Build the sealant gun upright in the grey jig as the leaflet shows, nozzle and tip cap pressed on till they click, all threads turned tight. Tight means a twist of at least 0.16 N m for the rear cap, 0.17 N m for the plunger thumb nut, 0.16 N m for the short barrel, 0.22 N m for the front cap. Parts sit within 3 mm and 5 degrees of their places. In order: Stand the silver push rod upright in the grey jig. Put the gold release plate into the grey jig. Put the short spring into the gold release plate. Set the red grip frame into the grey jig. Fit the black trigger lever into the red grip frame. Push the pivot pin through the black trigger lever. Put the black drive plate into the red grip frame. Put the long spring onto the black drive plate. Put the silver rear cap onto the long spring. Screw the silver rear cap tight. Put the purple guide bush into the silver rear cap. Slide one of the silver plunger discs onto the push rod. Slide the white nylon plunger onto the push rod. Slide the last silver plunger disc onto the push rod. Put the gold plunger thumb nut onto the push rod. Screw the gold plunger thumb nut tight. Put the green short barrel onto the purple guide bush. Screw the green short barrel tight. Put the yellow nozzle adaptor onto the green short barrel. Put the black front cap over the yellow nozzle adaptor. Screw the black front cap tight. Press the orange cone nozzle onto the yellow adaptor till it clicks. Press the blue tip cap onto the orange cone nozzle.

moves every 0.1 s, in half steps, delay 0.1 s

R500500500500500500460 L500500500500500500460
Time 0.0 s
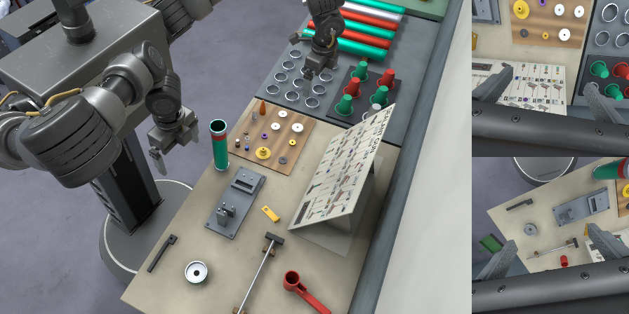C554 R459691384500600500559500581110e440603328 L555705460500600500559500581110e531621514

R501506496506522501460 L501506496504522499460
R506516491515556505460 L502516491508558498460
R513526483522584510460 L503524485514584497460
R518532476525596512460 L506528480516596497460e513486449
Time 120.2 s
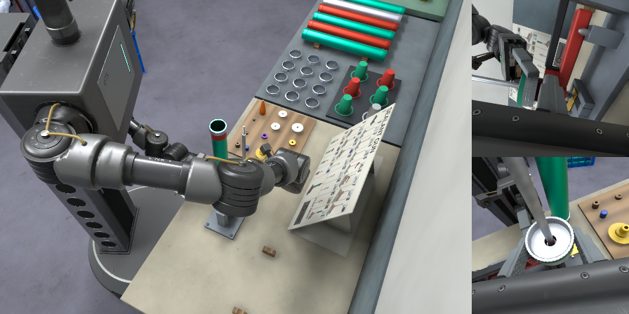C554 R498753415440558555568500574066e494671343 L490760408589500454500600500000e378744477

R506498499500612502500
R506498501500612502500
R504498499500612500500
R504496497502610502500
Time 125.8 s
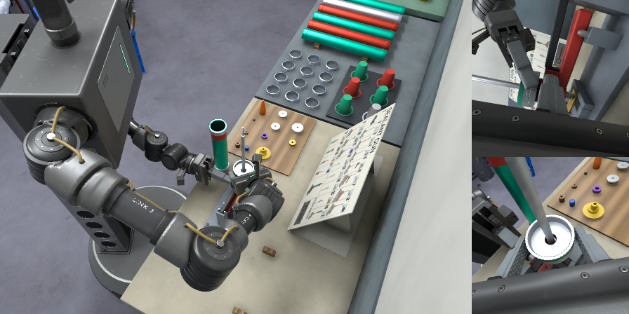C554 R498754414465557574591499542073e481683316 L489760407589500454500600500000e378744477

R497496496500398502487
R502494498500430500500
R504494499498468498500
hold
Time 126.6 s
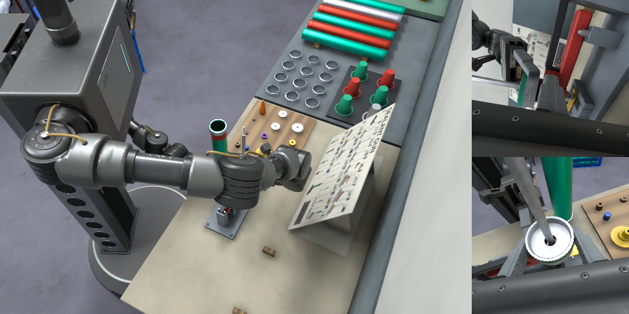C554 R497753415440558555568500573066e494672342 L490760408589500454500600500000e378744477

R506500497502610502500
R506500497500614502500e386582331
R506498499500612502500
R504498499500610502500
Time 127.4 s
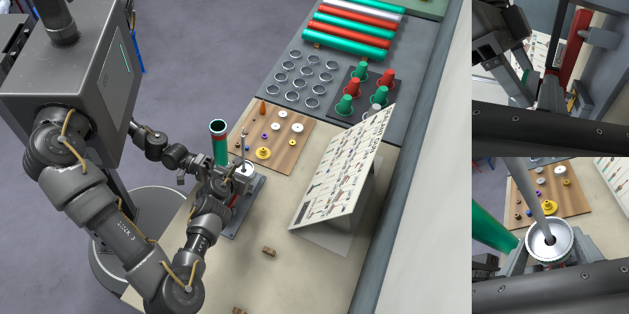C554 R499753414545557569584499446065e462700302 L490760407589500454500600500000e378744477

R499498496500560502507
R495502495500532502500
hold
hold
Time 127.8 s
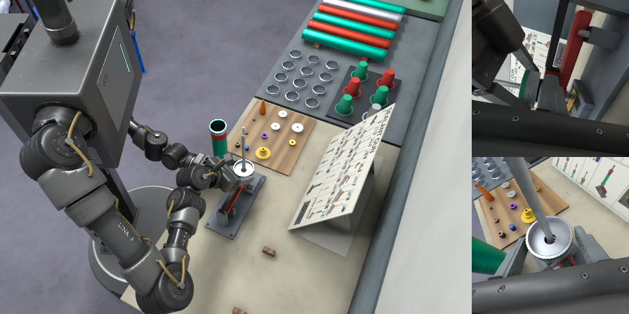C554 R499753414565557550561500421072e453717310 L489760408589500454500600500000e378744477

R503498504500480500500
R501498506500452500500
R498500500500430500500e551394449
R494504499498414502500
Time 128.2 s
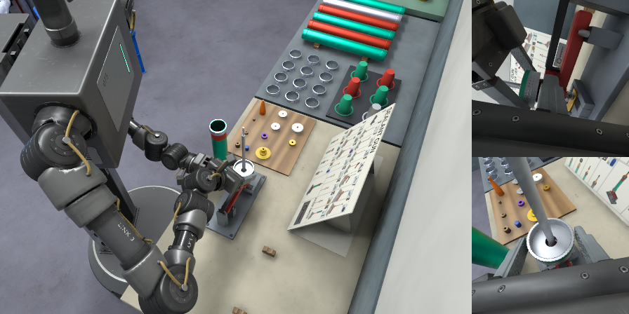C554 R500753415554556562575499434072e457710306 L489760408589500454500600500000e378744477

R494504499498402502500
R494502499498392502500
R493502497498388502500
R493500497498386502500
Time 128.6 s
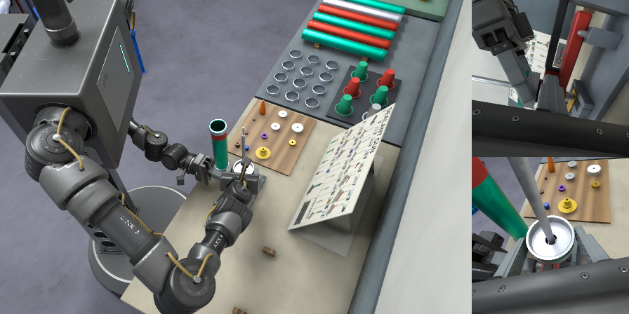C554 R498754415496557582600499506072e473689307 L489760407589500454500600500000e378744477

R493498497498386502500e621414650
R495496497498390502500
R497496496498394502500
R500494498498414500487
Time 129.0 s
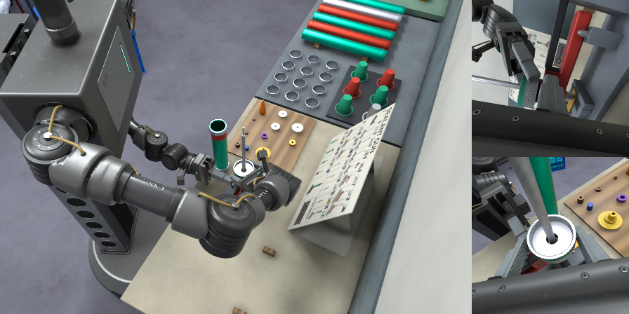C554 R497754414445557561574500567072e489677330 L490760408589500454500600500000e378744477

R504492499500452500500
hold
hold
hold
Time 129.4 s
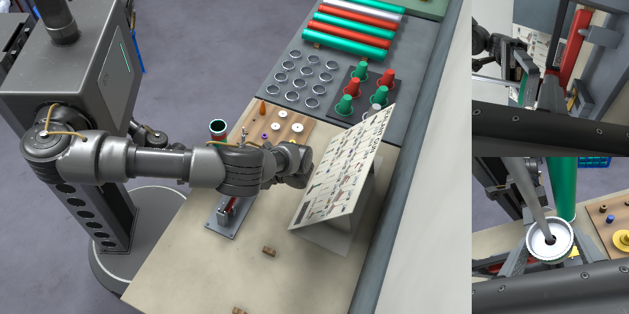C554 R498753414429557542551500586066e496669358 L489760408589500454500600500000e378744477

hold
R498502502498518500500
R498504502500554500500
R498504500500586500500e444560293
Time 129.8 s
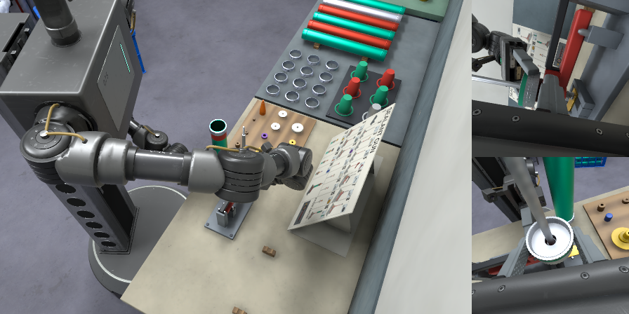C554 R498753414433557548558501581066e496669355 L490760408589500454500600500000e378744477

R502504498500604500500
R504502499498612502500
R506502499500612502500
R506502499500612502500
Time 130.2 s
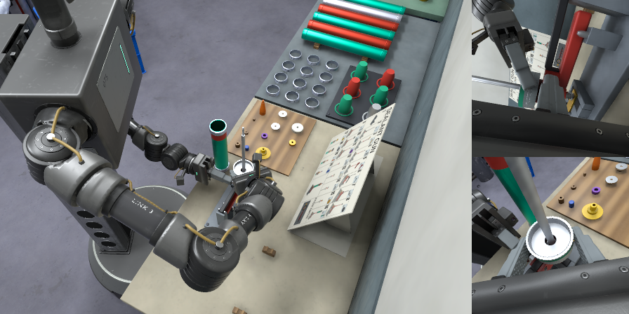C554 R498753415489557581599499514066e475687309 L489760408589500454500600500000e378744477

R506502499500610502500
R504500497500606502500
R504500497500594502500e447584512
R502498500502586502500
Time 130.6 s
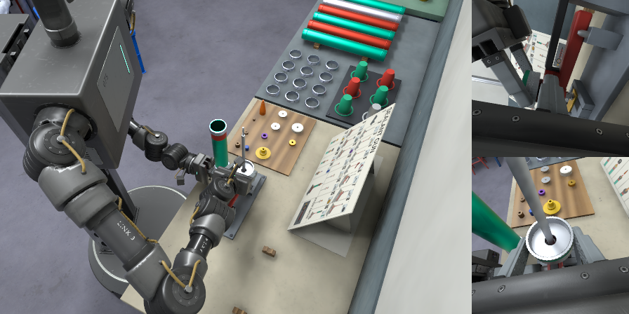C554 R499753414541557571587499451066e462699302 L490760407589500454500600500000e378744477

R500498498502570502510
R497500496500542502507
R498500498500516502500
L500500500
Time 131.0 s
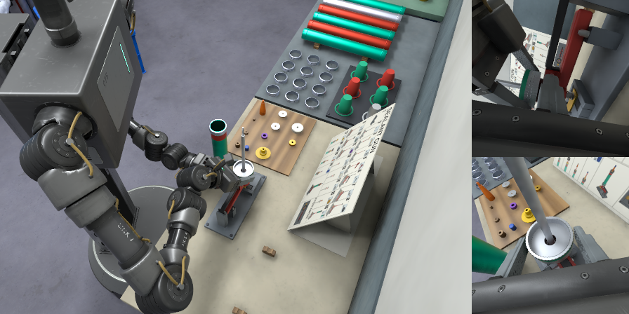C554 R499753414565557550561500421076e453716309 L489760408589500454500600500000e378744477

R500500500
hold
hold
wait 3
R501500504500470498500e531446472
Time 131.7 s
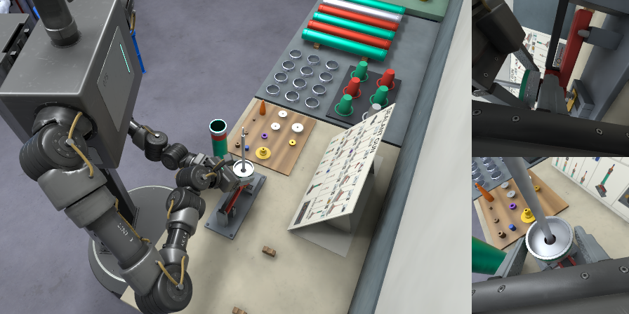C554 R499753414565557550561500421073e453717310 L489760408589500454500600500000e378744477

R501500506500440498500
R500502500500422500500
R494506499498410502500
R491504498498398502500
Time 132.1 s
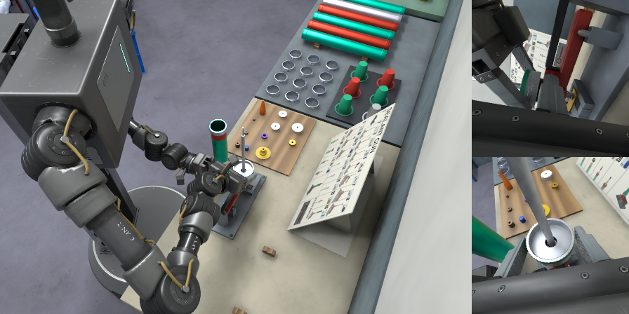C554 R499753415541556572587499451073e462699302 L490760408589500454500600500000e378744477

R493500497498392502500e584414537
R495498497498388502500
R496498499498386502500
R496498499498386502500
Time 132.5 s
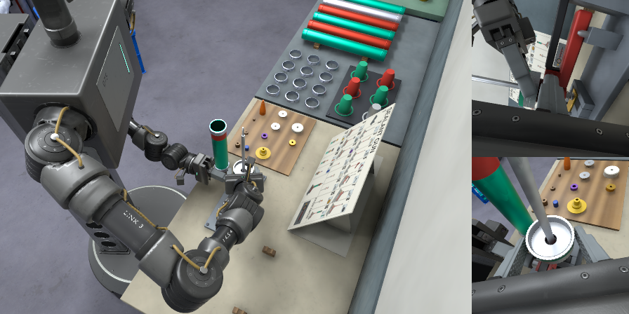C554 R498754414490557581599499514073e475687309 L489760407589500454500600500000e378744477

R496498499498390502500
R497496496498398502487
R502492498498430500500
R504492499500468498500
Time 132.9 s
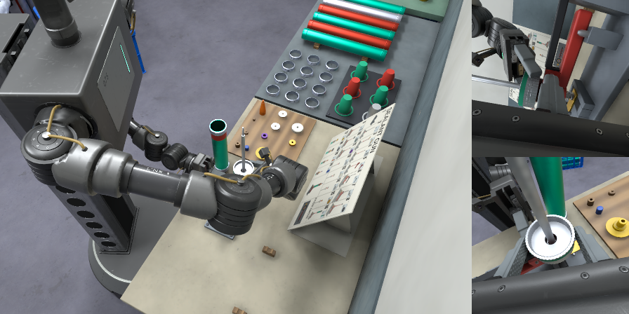C554 R497754414436557552563500578072e495672347 L490760408589500454500600500000e378744477

hold
R499498496500500500500
R498500500498528500500
R499500504498566500500e468540333
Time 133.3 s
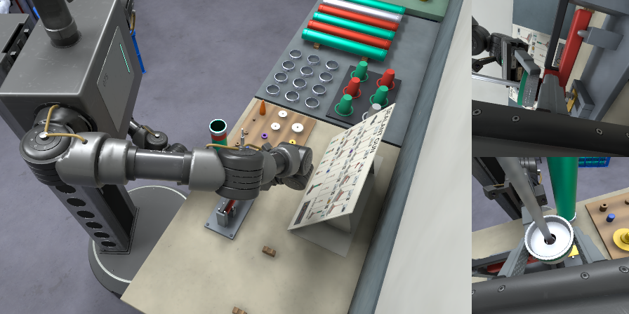C554 R497754414431557544553500585065e496670353 L489760407589500454500600500000e378744477

R502498502500594502500
R504496497502606502500
R506496497502612502500
R504496501500614502500
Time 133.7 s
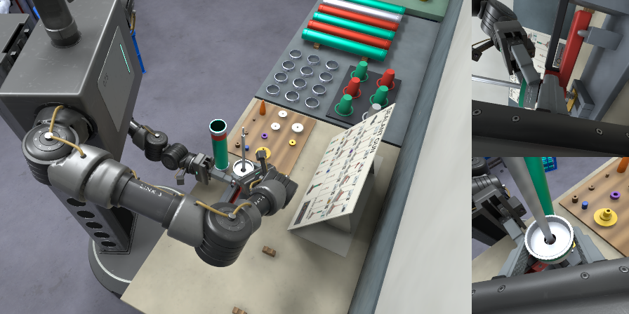C554 R498754414463558573589499545065e485681322 L489760407589500454500600500000e378744477

R505496503500614502500e397570412
R504494499502612502500
R504494497502604502500
R501498496503594504500
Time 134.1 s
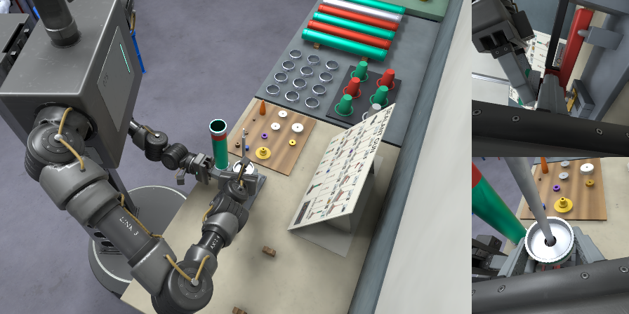C554 R499754415524557578596498471066e465696303 L490760408589500454500600500000e378744477

R499498496502584502500
R497500494500566502500e450594548
R495502495501542506500
hold
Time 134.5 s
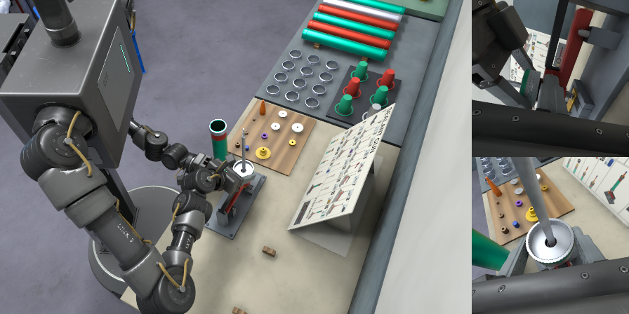C554 R500753414564557552564498423065e453716309 L489760408589500454500600500000e378744477

hold
hold
R496502501500502502510
R496502501500500502508
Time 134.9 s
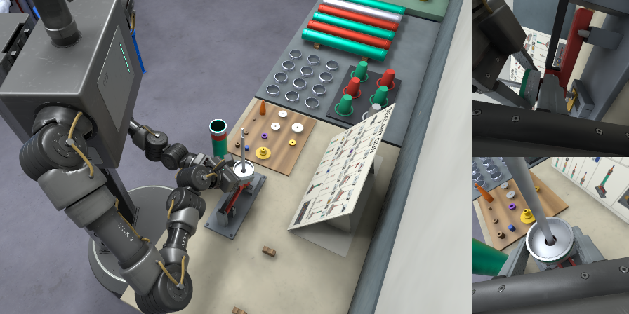C554 R500753414565557550561500421065e453717310 L490760408589500454500600500000e378744477

hold
hold
R500500500500502500500
hold
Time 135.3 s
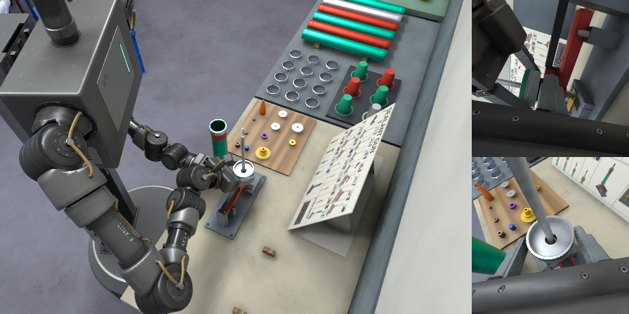C554 R499753414565557550561500421073e453717310 L489760408589500454500600500000e378744477

hold
hold
R501498504500470498500
R499498504500442498500
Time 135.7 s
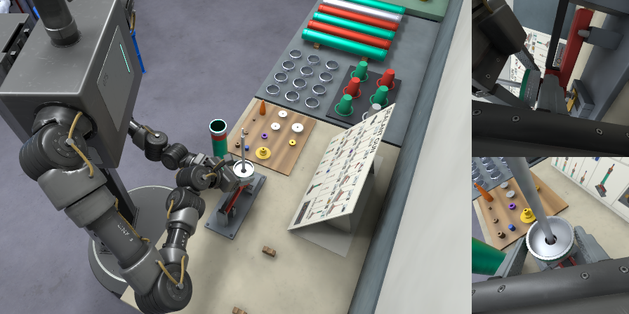C554 R500753414565557550561500421073e452717310 L489760408589500454500600500000e378744477

R498502498500424502500
R494504499499410504500
R493502497498412502487
R497498494498444502500
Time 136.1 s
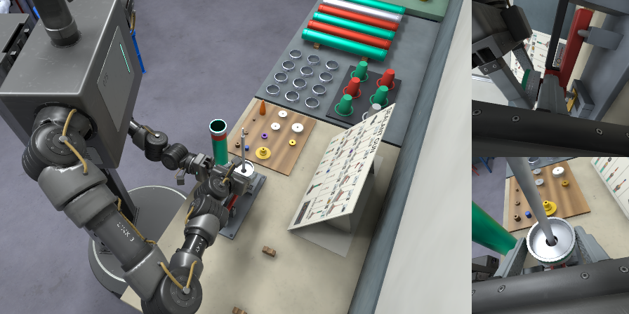C554 R499753415535557575591499458073e461700302 L489760407589500454500600500000e378744477

R497500496500476502500
hold
R500498500500510500500e500500498
R502500500500542500500
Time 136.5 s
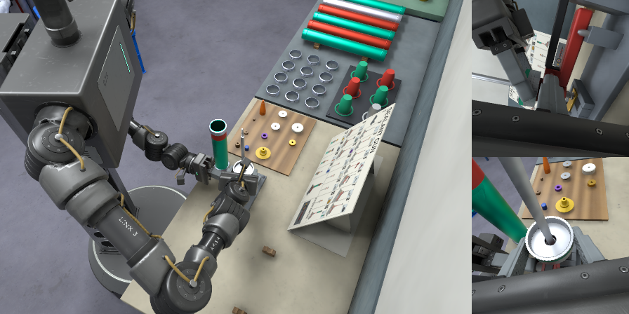C554 R499753414515557581598500481065e466694302 L489760408589500454500600500000e378744477

R502498500500572500500
R502498500502592500500
R499498496500584502500
R497500493501554504504
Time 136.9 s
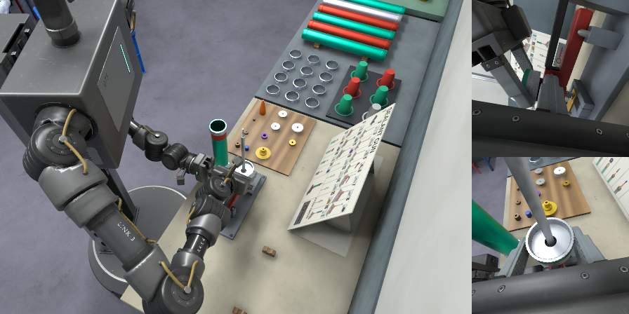C554 R500753415546556569584498446065e459704303 L490760408589500454500600500000e378744477

hold
hold
hold
hold
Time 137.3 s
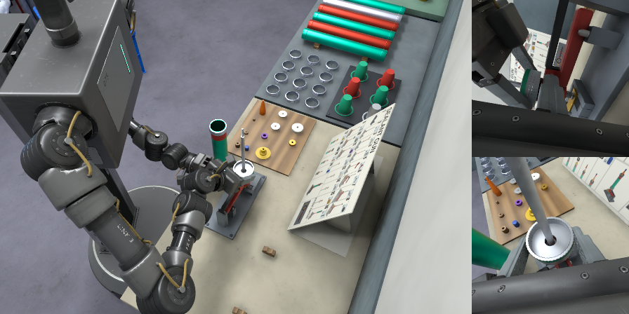C554 R500753414559557557570499428066e455712306 L490760408589500454500600500000e378744477

hold
R496502499500502502510
R496502499500502502507
hold
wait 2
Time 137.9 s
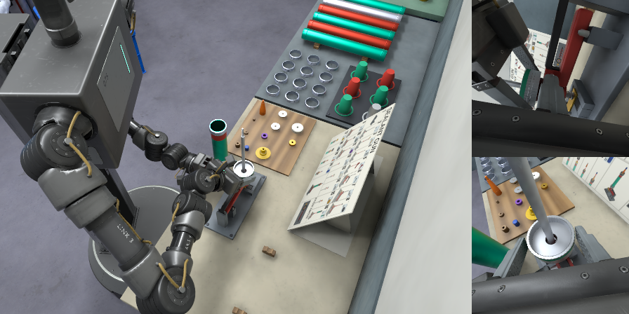C554 R499753414559557557569500428075e455712306 L489760408589500454500600500000e378744477

hold
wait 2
L502500500
hold
L502500500
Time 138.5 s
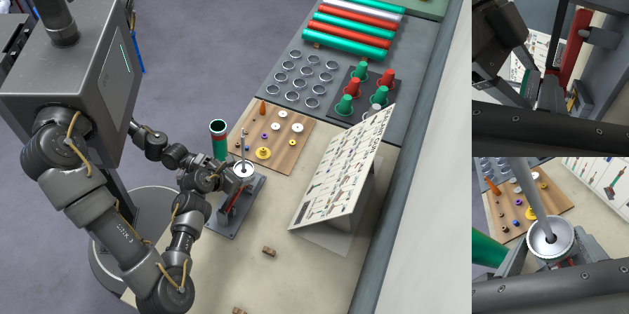C554 R499753414559557557569500428073e455712306 L490760408589500454500600500000e378744477

hold
hold
R485484487
R472470473
R468464463
